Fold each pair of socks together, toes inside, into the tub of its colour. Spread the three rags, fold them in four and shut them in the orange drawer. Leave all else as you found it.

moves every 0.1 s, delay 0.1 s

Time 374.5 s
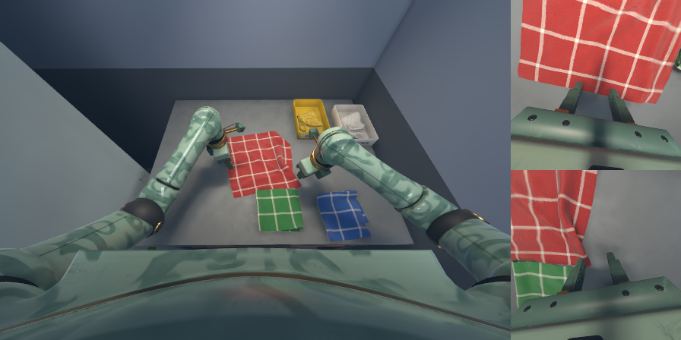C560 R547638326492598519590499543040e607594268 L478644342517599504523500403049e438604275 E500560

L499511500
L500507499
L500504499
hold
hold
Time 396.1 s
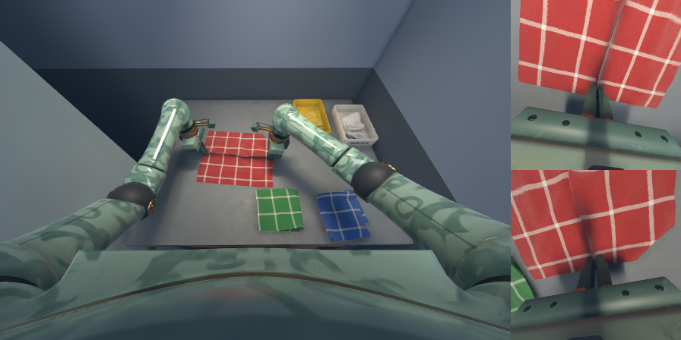C560 R516648350483599501503499600007e572590293 L451648355517598499496500400002e433598283 E500560

R500503500500500500500
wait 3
R501502500 L500500499
R501495500e497495497 L500494500500500500500e498492499
R501486500e495485495 L500484500e496480499
R500476499e495476496 L500474500e494472500
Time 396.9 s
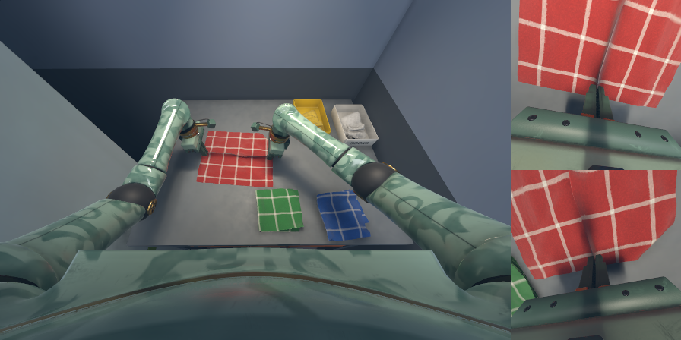C560 R516648350483599501504500600002e571590293 L451648354517599499496500400002e433598283 E500560

R499471498e497475497 L500471499e493471500
R500475499e497477498 L500476499e495474500
R500480500e496478497 L500480500e497475500
R500482500e495479497 L500482500e497475500
R500486499e494479496 L500485499e498475500
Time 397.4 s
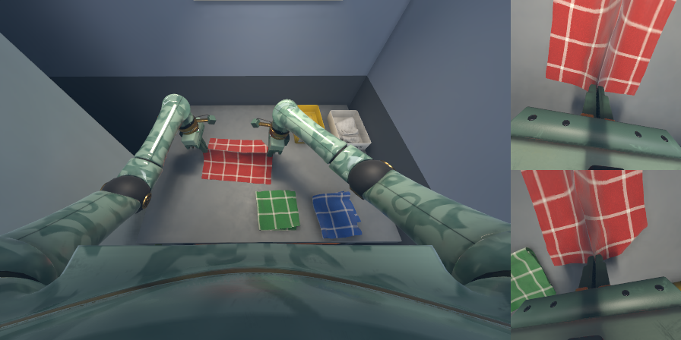C560 R516647353483599501504500600002e569589294 L451647358517599499496500400002e430595286 E500560

Re495487497 Le498483500
hold
hold
hold
hold
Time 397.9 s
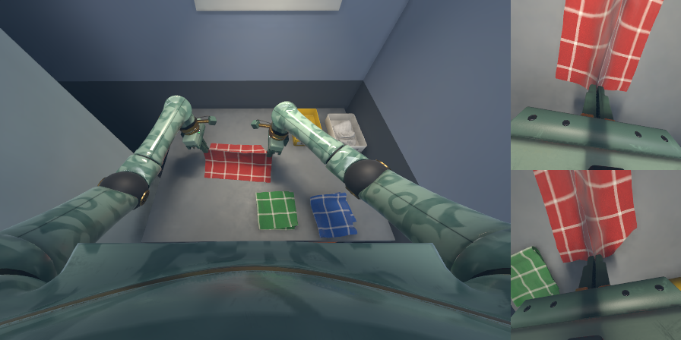C560 R516650355483599501504500600002e568589295 L451649359517599499496500400002e429593288 E500560

hold
hold
hold
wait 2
Le509503499
Le516506498
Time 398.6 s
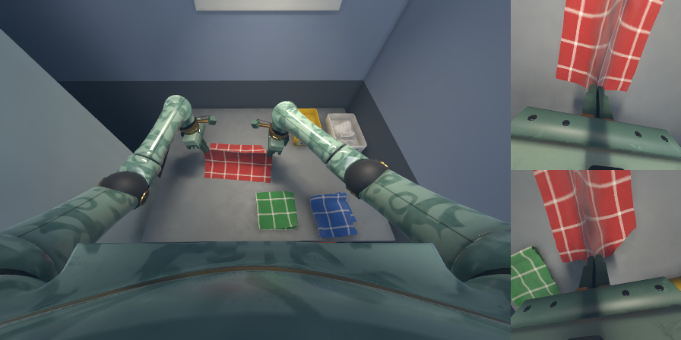C560 R516649355483599501504500600002e568589295 L451649359517599499496500400002e429593288 E500560

Le517506498
hold
hold
hold
R500496493503500500500 L500497491503500500500
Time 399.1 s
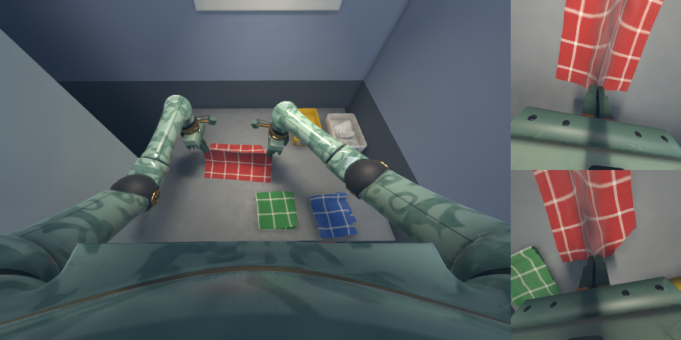C560 R516649355483599501504500600002e568589295 L451649359517599499496500400002e435595287 E500560

R501492487507500500500 L500494482507500499500
R501490481508500499500 L500492476508500499500
R500489479508500500500 L500490474508500499500
R500489477509499500500 L500489473508499500500e495520463
R502488475509499500500 L501488472509499500500
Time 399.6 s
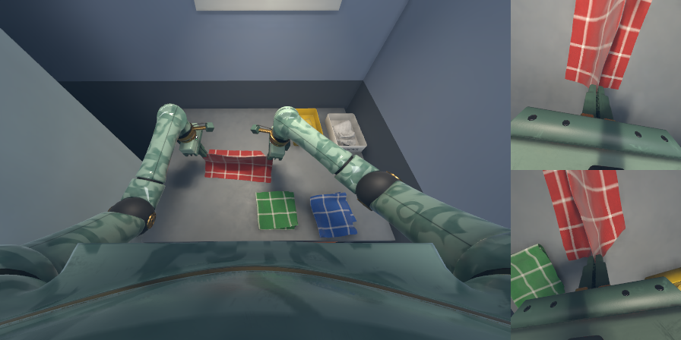C560 R517645348483598512504489599002e576594289 L451646351518598510496511401002e431604274 E500560

R503485472509499499500 L503486469509499499500
R503485472508499499500 L504485469509499499500
R501491482505499500500 L503490480
R501497494 L501497493
L500500501500500500500
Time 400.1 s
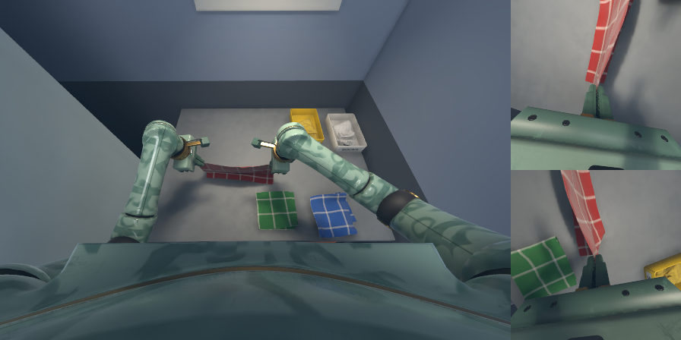C560 R518639335483595526502474597002e586599280 L453639337518595525498526403002e429612256 E500560

hold
hold
hold
L500500499
hold
